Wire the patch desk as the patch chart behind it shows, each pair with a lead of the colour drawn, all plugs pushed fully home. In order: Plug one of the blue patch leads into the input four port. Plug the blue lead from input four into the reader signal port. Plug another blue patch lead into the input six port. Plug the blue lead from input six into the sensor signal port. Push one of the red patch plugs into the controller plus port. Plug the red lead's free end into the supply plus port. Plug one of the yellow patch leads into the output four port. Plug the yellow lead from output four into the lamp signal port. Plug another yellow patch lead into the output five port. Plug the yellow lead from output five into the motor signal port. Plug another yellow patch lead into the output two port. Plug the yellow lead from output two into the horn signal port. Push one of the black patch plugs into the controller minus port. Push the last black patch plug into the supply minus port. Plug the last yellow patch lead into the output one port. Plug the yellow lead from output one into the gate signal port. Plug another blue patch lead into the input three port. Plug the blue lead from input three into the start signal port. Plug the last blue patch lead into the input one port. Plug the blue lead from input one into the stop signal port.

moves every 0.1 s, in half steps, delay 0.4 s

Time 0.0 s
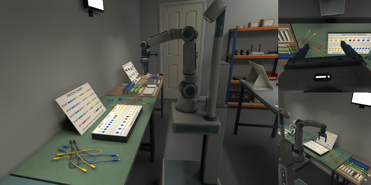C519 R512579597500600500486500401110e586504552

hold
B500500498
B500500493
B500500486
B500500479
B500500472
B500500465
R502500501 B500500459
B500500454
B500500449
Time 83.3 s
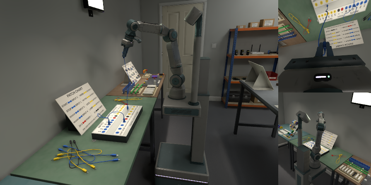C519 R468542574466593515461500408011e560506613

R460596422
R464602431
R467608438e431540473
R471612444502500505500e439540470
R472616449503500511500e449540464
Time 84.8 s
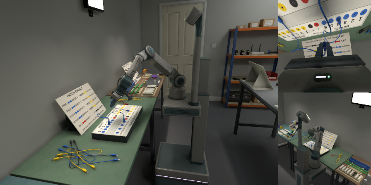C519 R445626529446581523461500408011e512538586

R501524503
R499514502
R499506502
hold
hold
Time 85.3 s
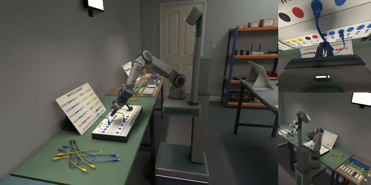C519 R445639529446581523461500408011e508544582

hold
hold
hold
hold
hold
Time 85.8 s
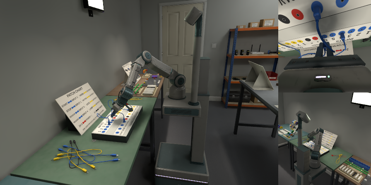C519 R445640529446581523461500408011e508545582

hold
hold
hold
hold
hold
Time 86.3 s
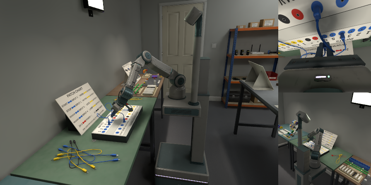C519 R445640529446581523461500408011e508545582

hold
hold
hold
hold
hold
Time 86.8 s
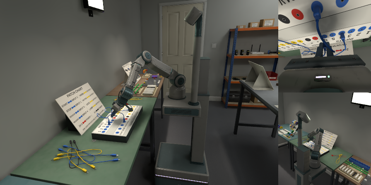C519 R445640529446581523461500408011e508545582

R500502500
R501504498
R503508499
R503510499
R500512500
R500512500
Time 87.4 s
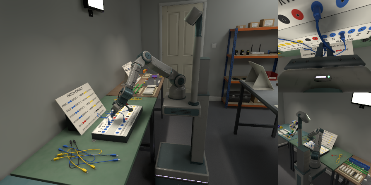C519 R445641529446581523461500408011e508545582

R500512500
R500512500
R500514500
R500514500
R500514500500500500500
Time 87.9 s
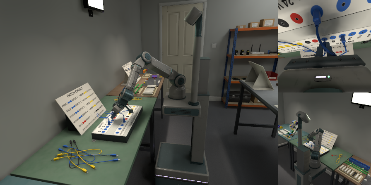C519 R445644529446581523461500408011e507546581

R500518500
R500522500
R500522500
R500522500
hold
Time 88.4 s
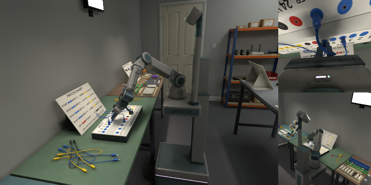C519 R445646529445580523461500408011e507547580

R498502499501500498500
hold
R500502500498500499500
hold
hold
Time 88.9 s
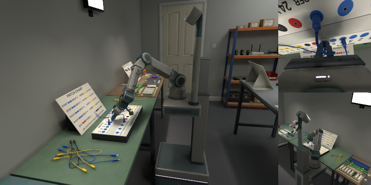C519 R445646529445580524461500408011e507548579

hold
R500502500499498497515
R500502500499498497510
R500502500500500500500
hold
R500496500
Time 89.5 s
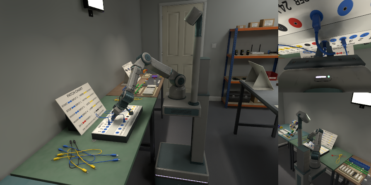C519 R445646529446581523461500408019e507547580

R502490501
R505482498
R508472497
R511462497
R514454496
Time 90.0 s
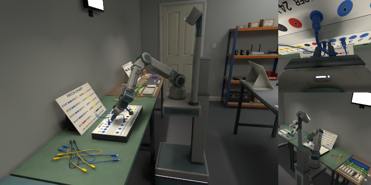C519 R445646529446581523461500408021e507547580

R512450495500500500506
R508450497
R506452510497496492500
R515458531491486475500e503466572
R527468548487476459500e496468602
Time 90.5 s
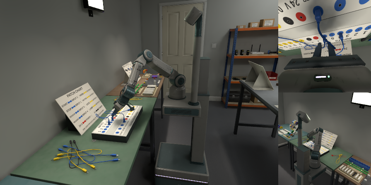C519 R448635528446581523461500408022e511541581

R530482554485470451500e486486608
R530496550486466445500e474510601
R530504550490466443500e461534590
R531508553492466442500
R531510553497466442500
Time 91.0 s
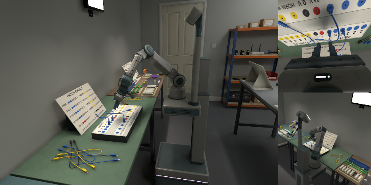C519 R453626536466593509476501403027e512534600

R532512551502466440500
R532514551507466440500
R531514553508466441500e454578498
R534516552513466441500
R532520551516466443500
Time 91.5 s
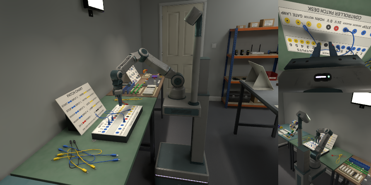C519 R461627550516599501507500400027e501546617

R531526548520468445500
R529530544520472454500e480550451
R521538534514480469500e493526458
R514538521508488484500e498512470
R507536513e499506477
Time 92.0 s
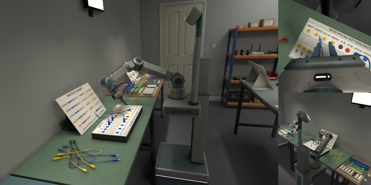C519 R470631563560576524537500407027e491565612

R503530504e501500480
R500520500
R500512500
hold
hold
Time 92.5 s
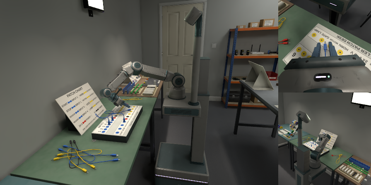C519 R473641569568564535546499411027e491568604

hold
R502500501500502500500
R504504502500506500500
R504508502500506500500
R504510502
R502512501
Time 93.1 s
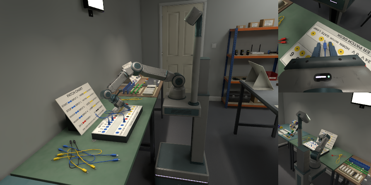C519 R473642569568565535546500411027e490569604

R500512500
R500512500
R500510500
R499510502
R499512502
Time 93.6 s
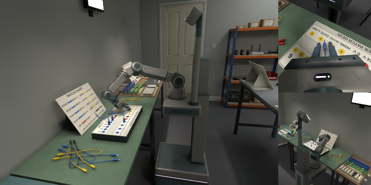C519 R474645569569564533544500410027e490570605

R500512500
R500500500
hold
hold
hold
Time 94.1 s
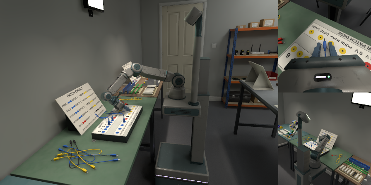C519 R473647569569564533544500410027e490571604

hold
hold
R500500500500502500473
hold
hold
hold
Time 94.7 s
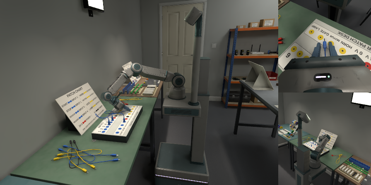C519 R473647569569564533544500410027e490571605

hold
hold
R500492500
R502484501
R502470501
R500458500499500502500
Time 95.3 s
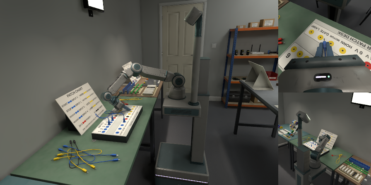C519 R473647569569564533543500410011e490571605

R500452500497502505500
R500448500497506510500
R499444502493508517500
R500438500489512526500e537424542
R500424496485518537500e554404551
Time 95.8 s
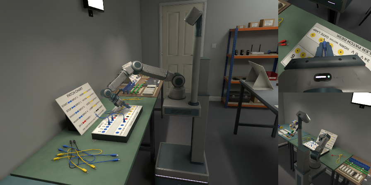C519 R473638569568566532542500409011e492565606

R498418487483522545500e571392546
R494428456484524552500e576398522
R490446425486524556500e573416495
R485470404487524559500e565432475
R484490397491526561500e560444459
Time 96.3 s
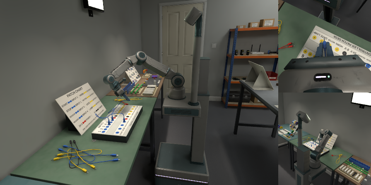C519 R473620568549586516530500405011e504542616

R483502394492526562500e554456440
R483506394496526563500e551466425
R485508395499526563500
R484510397502524560500
R485524400505524559500
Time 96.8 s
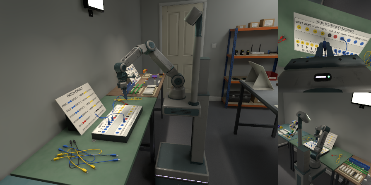C519 R470613543499600501506501400011e521525608

R487540405506524557500
R490558425505518546500e501550390
R492572451507510531500e487556414
R493576478503506515500
R497568494502502505500
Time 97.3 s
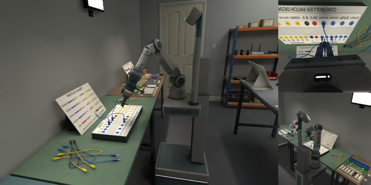C519 R466619516448585509483500402011e530526580

R500552500
R501538503
R502524501
R500514500
R500506500
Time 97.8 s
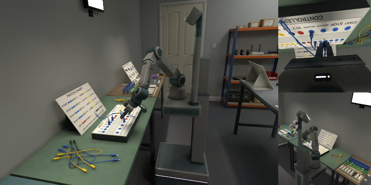C519 R465636510438577515477500403011e526537565

hold
hold
R499500502
R499504502
R498508504
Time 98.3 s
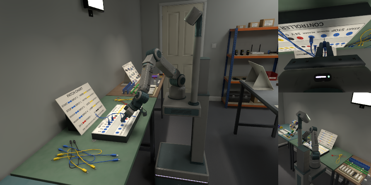C519 R465640509438577514478500403011e525538564

R499510502
R499510502
R500510500
R502512501
R502512501
R502512501
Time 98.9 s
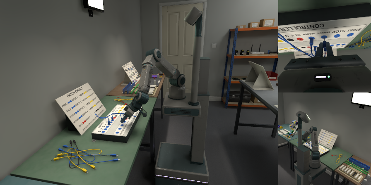C519 R464642510438577515477500403011e525539563

R500514500
R500514500
R500516500
R500520500
R500522500
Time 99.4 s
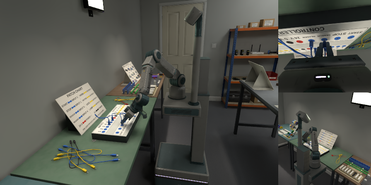C519 R464645510437576515478500403011e524541562

R500520500
R500524500
R498502499500500500500
R498502499499500497500
hold
